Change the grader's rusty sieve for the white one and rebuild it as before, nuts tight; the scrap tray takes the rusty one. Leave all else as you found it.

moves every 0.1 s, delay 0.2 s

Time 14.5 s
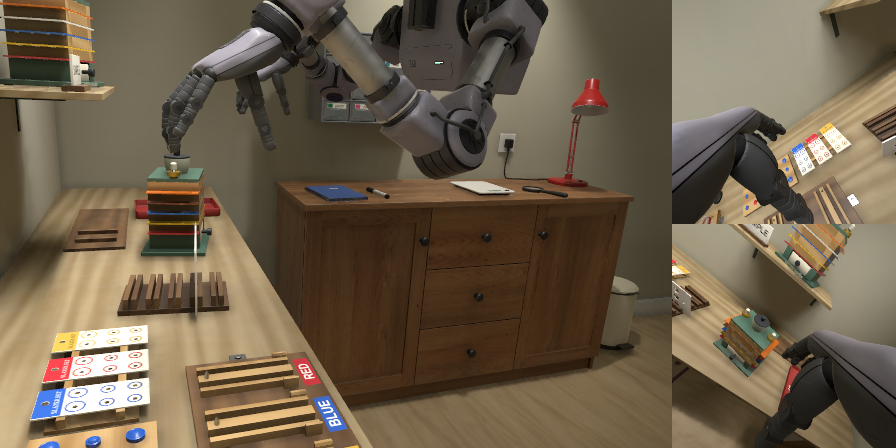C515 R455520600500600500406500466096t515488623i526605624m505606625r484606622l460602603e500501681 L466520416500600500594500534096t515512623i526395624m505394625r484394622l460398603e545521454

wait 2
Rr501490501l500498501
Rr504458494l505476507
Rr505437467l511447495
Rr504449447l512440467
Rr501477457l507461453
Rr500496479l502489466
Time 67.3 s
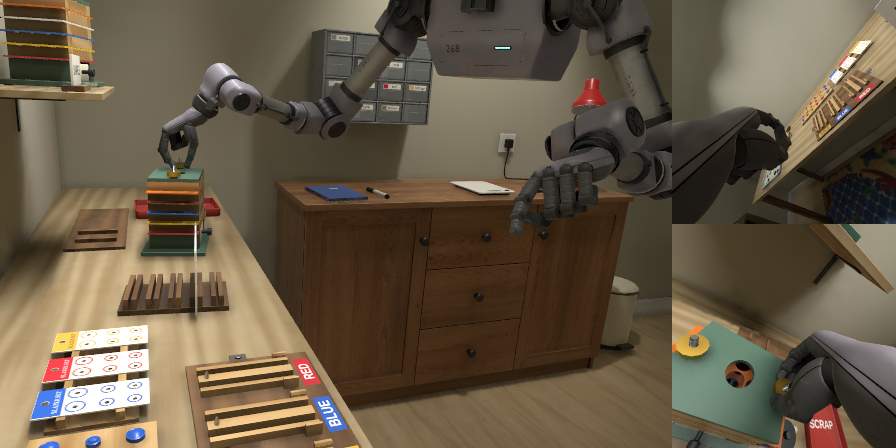C515 R408553571501600501404501472019t517529624i522561624m505564624r488541557l473538553e496522624 L573545411490585449582536544000t532422594i526390621m505460564r489462559l473464554e658532495

R499499501499453500500t500526491i499490497m500489496l500501499
R499499502499453500500t500525491i499491497r500501499l500501499
R499499502499453500500t500524491m500490496r500501499
R498499502499453500500t499522492i499492497l500501499
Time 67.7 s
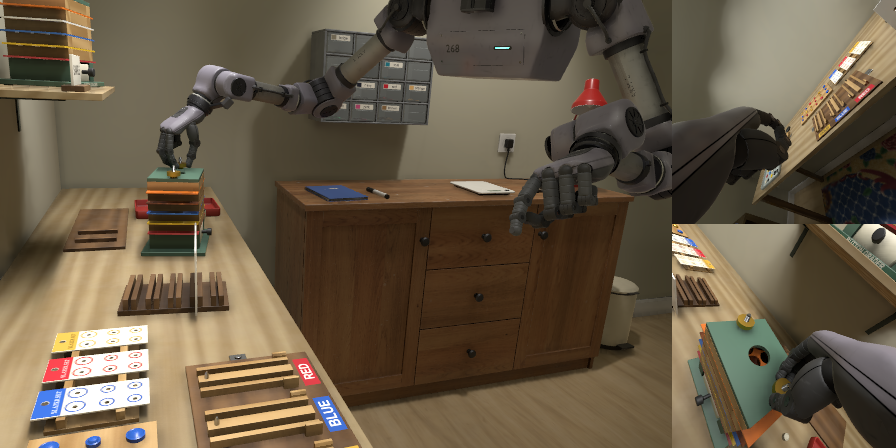C515 R408553572501600501437501422019t517529624i522562624m505564625r488542556l472539552e489508637 L573545411490585449582536544000t532422594i526390621m505460564r489462559l473464554e658532495

R498499501499453500500m500491496
R498499501499453500500t499516495i500494498m500493497
R497499501500453500500t500506499i500498500m500497500
R497499500500455500500t500499500i500499500m500499500l500499501
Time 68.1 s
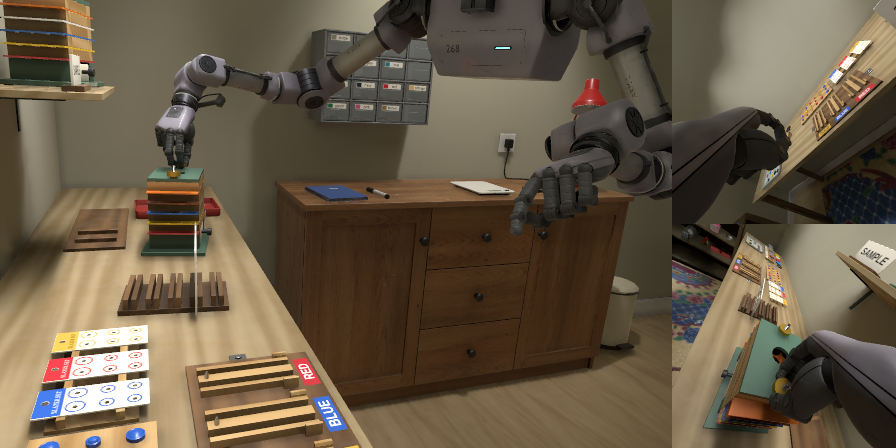C515 R408553573500600500510500401020t517530624i522563625m505565625r488543556l472540551e480505625 L573545411490585449582536544000t532422594i526390621m505460564r489462559l473464554e658532495

R499499499499471500500i500499500m500500499
R500499499500489500500t499499500i500500499m500501500
Rt499500500m500502500
Rt499498500i500502500m500503501
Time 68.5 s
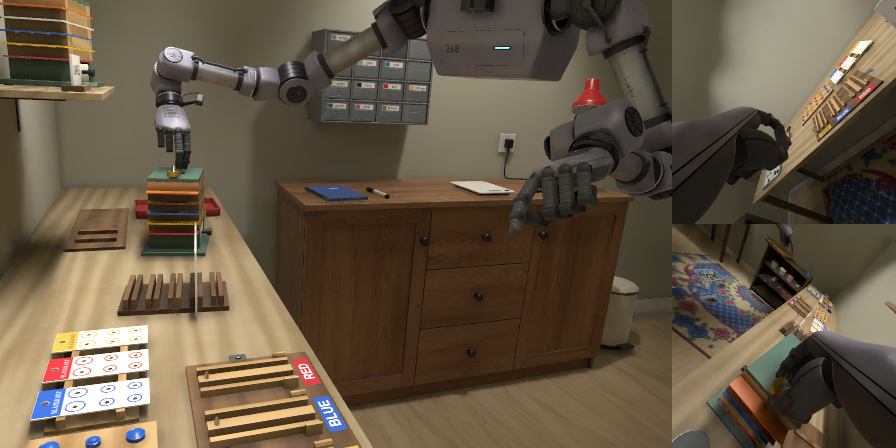C515 R408552572500600499543500410024t518527624i522565625m505566624r488543556l472539551e473502609 L572545411490585449582536544000t532422594i526390621m505460564r489462559l473464554e658532495

R499500500500504500500i500502500m500503500
R499500500500523500500t499498499m500501500
R500501500501543500500t499499499
R502501500500552500500
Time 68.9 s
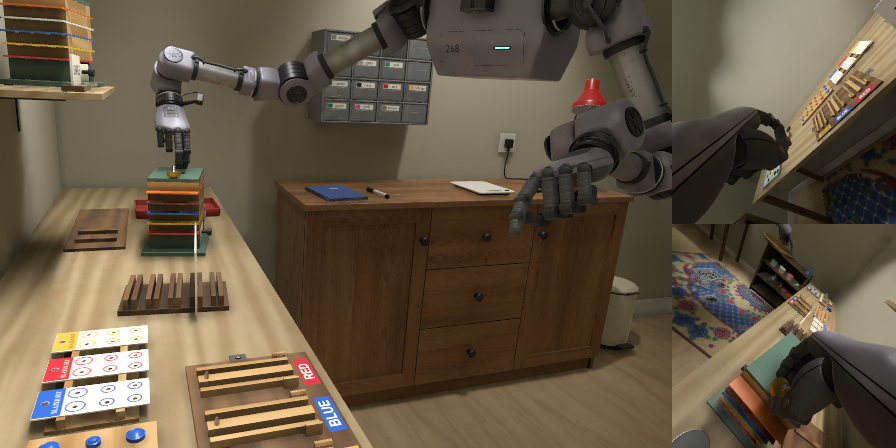C515 R407552572500600500530500405028t517525624i522567625m505569625r488543556l472539552e475504614 L572545410490585449582536544000t532422594i526390621m505460564r489462559l473464554e658532495

R501500498499554500500t500501500i500499500
R500500498499552501500
R500500497499551501500t500500501r500500501
R500500497499552501500t499500500i500501500m500501500r500498505l500499503
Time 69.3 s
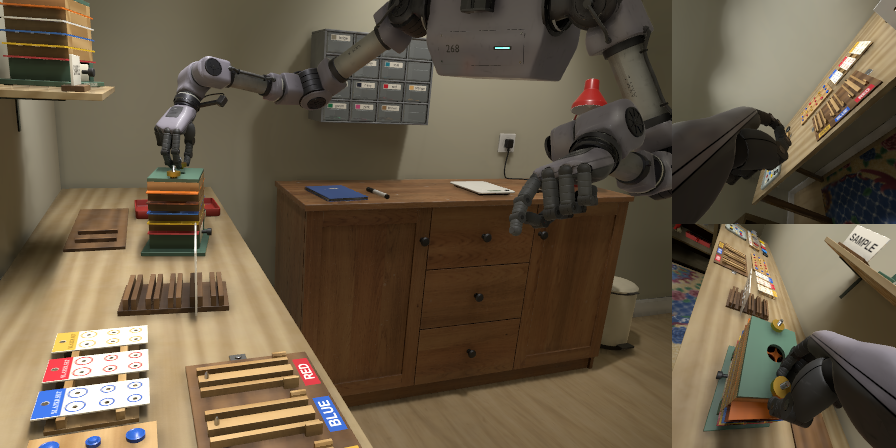C515 R408553572501600502455502411028t517525624i522567625m505568625r488543556l472539552e486506635 L572545411490586449582536544000t532422594i526390621m505460564r489462559l473464554e658532495

R499500498499554501500t499499500i500502500r500497506l500499505
R499500499500555501500t499500500r500498506l500498505
R499499499501555501500r500500504l500499504
R499500499501556501500r500500503
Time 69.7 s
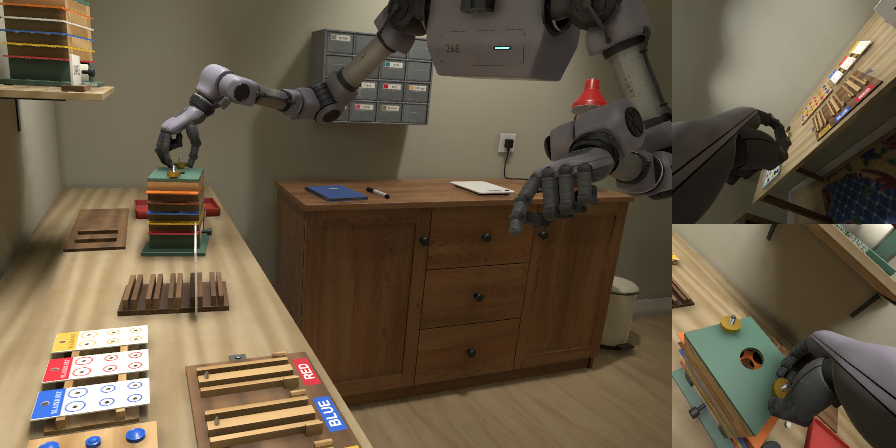C515 R408552572501600500402501479030t516524624i522568625m505569625r489540562l473538557e495519628 L572545411490585449582536544000t532422594i526390621m505460564r489462559l473464554e658532495

R499500500501556501500t499500500i500501500r500500503l500500502
R499500500501556500500t499503500i500498500m500497500l500500502
R499500500501556500500t499504500m500496500
R500500499502539500500m500496500r500500501
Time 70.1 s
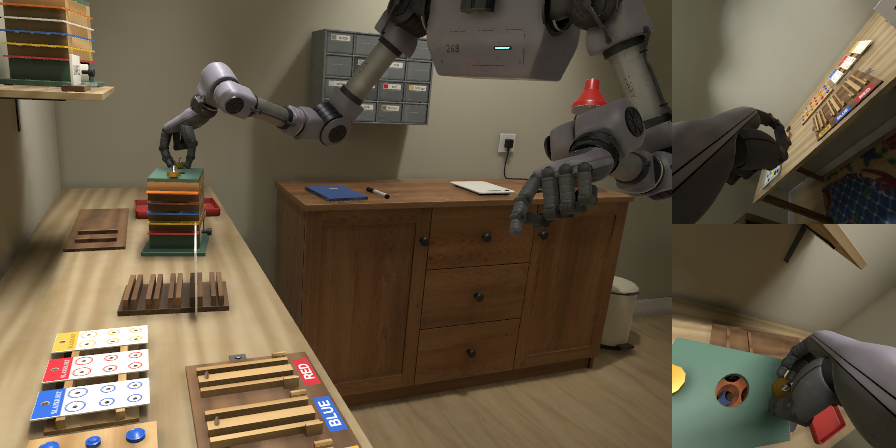C515 R407553572500600499413501550029t515525624i522569625m505569625r489540565l473537559e496527601 L573545411490585449582536544000t532422594i526390621m505460564r489462559l473464554e658532495

R501499499502515500500t500499500i500497500m500501500
hold
R501501500501499500500i500497500
R500501499500483500500t501508499i500499500m500496499r500500499l500500499
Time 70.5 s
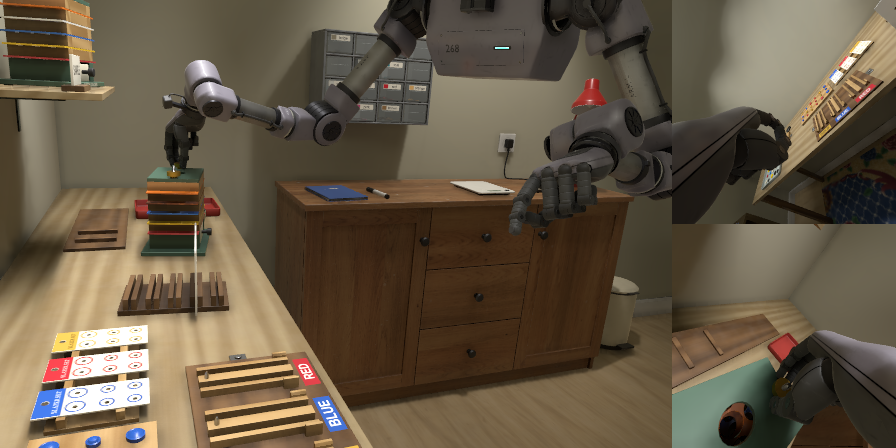C515 R407552572500600500435500576027t515525624i522566625m505568625r489540566l473537560e493526590 L572545411490585449582536544000t532422594i526390621m505460564r489462559l473464554e658532495

R501501499500463500500t502520495i499493498m500490497r500500497l500500498
R502500501500451500500t503529490i499488496m500485494l500500497
R501499501500446500500t502527489m500485494r500500497
R500499501500443500500t501527489i499488496m500484494r500500497l500500498
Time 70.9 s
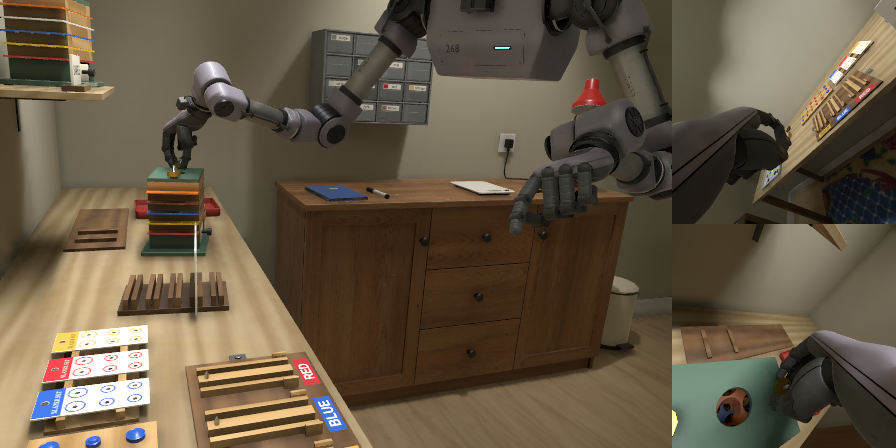C515 R408553571500600500405500530019t517531624i522563624m505566625r489540563l473538557e497528603 L573545410490585449582536544000t532422594i526390621m505460564r489462559l473464554e658532495

R500499502499443500500l500500498
R500499502499444499500r500500497l500500498
R500499502499445499500r500500497l500500498
R499499502499448500500
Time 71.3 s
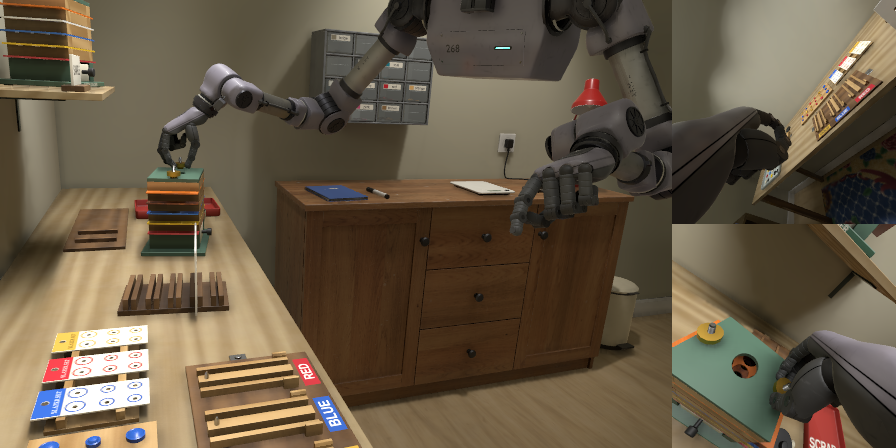C515 R408553571501600501414501449019t517530624i522562624m505565625r489540560l473538555e494517631 L573545411490586449582536544000t532422594i526390621m505460564r489462559l473464554e658532495

R499499502499449500500t500527489i499490497m500486494r500501497l500501498
R498499502499448500500
R498499502499448500500
R497499502499447499500t499515495i500494498m500492497
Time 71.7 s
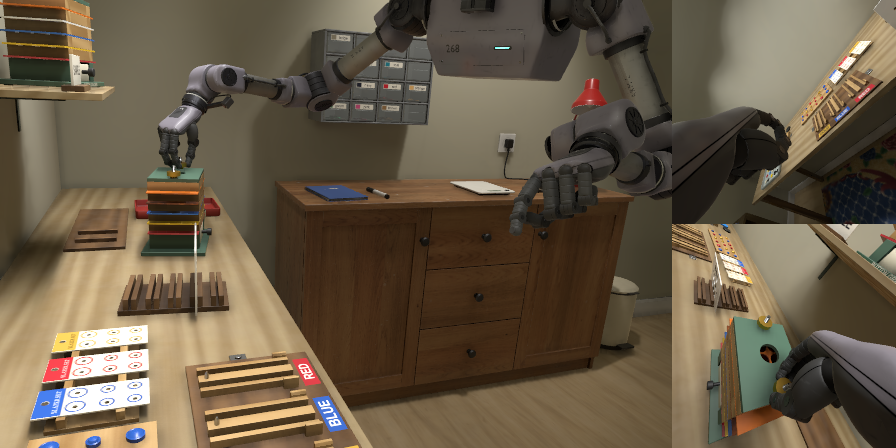C515 R409553572500600501465501406019t517530624i522562624m505565625r488541557l473538553e486506634 L573545411490585449582536544000t532422594i526390621m505460564r489462559l473464554e658532495

R497499501500446499500t500501500i500499500m500499500r500499501l500499501
R498499500499454500500t500499500i500499500m500499500
R499498498499477499500t499499500i500499500m500501500
R500499499501493499500t498500500i500500499
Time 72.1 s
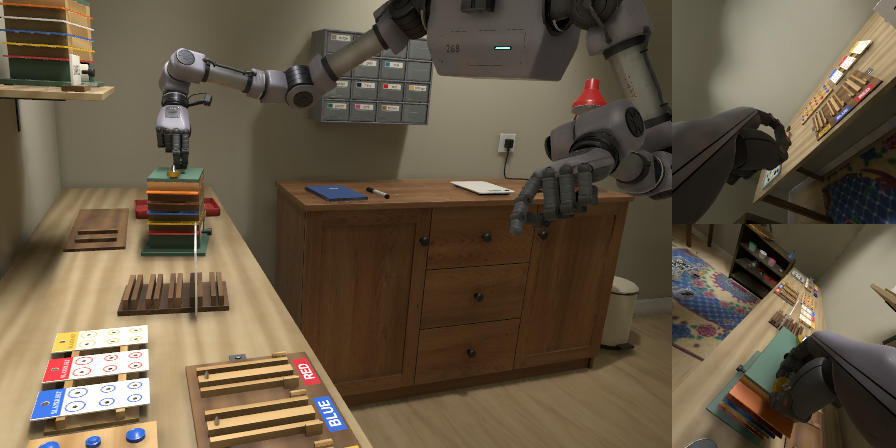C515 R408553573499600500538500408022t518528624i522564625m505566625r488540557l473538553e474503612 L572545410490585449582536544000t532422594i526390621m505460564r489462559l473464554e658532495

R500499500501499500500t498500500m500502500
Rt499499500i500502500m500503500
Rt499499499i500502500m500501500
R499500500500510500500
